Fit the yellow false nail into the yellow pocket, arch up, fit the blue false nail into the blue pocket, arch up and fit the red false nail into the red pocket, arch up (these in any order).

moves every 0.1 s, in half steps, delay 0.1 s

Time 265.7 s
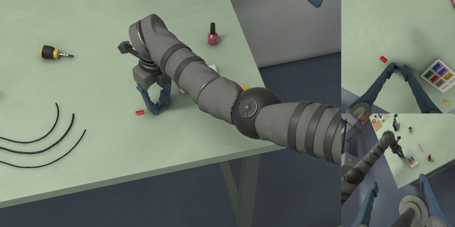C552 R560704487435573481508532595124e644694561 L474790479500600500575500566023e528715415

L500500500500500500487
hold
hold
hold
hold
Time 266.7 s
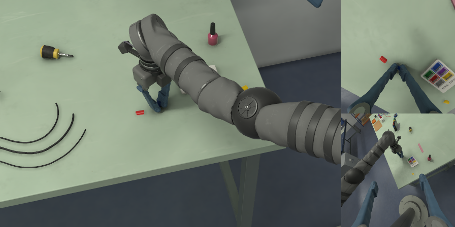C552 R560704487435573481508532595124e644694561 L475790479500600500575500566005e528715415

L495494496
hold
L496496497
hold
hold
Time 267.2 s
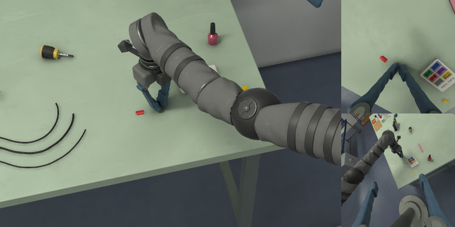C552 R560704487435573481508532595124e644694561 L474789479500600500575500566006e527715415

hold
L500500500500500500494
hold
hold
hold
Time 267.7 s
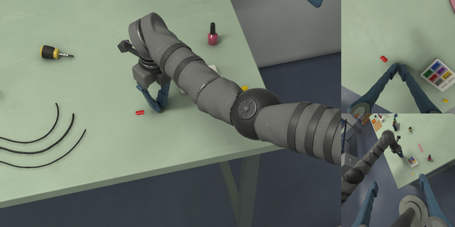C552 R560704487435573481508532595124e644694561 L474789479500600500575500566003e527715415

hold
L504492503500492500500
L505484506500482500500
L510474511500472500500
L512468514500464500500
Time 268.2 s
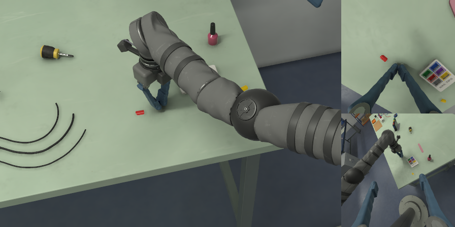C552 R560704487435573481508532595124e644694561 L475787479500600500570500571002e527715414

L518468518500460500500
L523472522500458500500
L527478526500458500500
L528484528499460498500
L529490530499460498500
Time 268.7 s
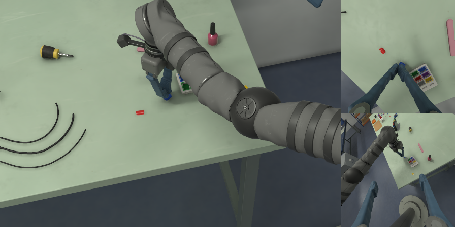C552 R560704487435573481508532595124e644694561 L479781484500600500545500589000e528713416

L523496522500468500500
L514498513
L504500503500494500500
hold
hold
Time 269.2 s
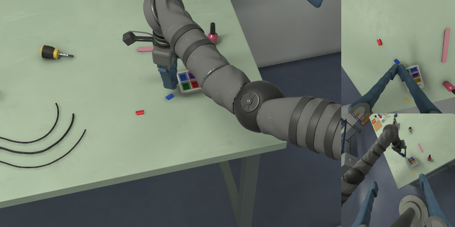C552 R560704487435573481508532595124e644694561 L483780488500600500529500596000e529713418

hold
L501500497500508500523
L501500493500518500500
L503504489500528500500
L503506487500534500500
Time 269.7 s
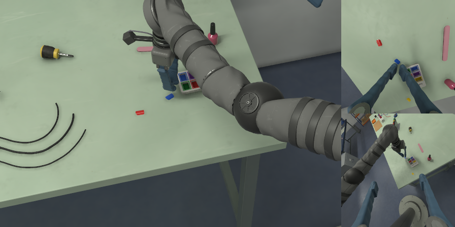C552 R560704487435573481508532595124e644694561 L483780487500600500538500593023e528714416

L503510489500538500500
L502512490500540500500
L503514492499540498500
L502516495499540498500
L501516497500538500500
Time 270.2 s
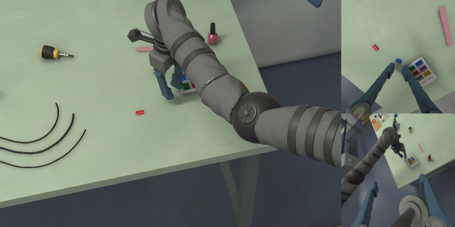C552 R560704487435573481508532594124e644694561 L484783485500600500564500577023e528717414

L502516499500538500500
L499512498500534500500
L500510500500528500500
L500508500500518500500
hold
